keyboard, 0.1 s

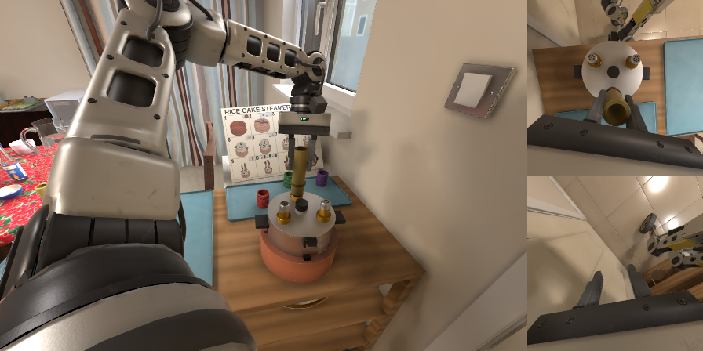R 387 296 -345, 0 100 0, -97 0 24, 44. L 87 249 436, -3 96 -29, -99 0 13, 31. Base. Head 55 33. Camera 490, 0 54 84, 100 0 0

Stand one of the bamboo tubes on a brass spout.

L> f2 x10
